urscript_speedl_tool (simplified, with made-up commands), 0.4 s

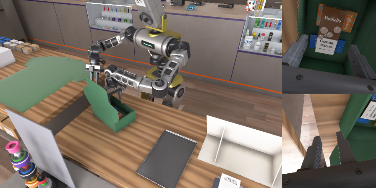R -347 721 1160, -11 92 -38, 93 -4 -36, 27. L -194 753 986, -2 100 0, -74 -1 -67, 72. Base. Camera 892, -3 58 81, 100 4 0

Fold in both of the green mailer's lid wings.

right: speedl(in_tool([-0.061, -0.031, -0.050, -0.44, -0.12, -0.86]), a=5)
right: rq_move(192)
left: speedl(in_tool([0.215, -0.013, -0.116, -0.01, -0.15, 0.00]), a=5)
left: rq_move(87)
set_base([0.000, 0.000, 0.000])
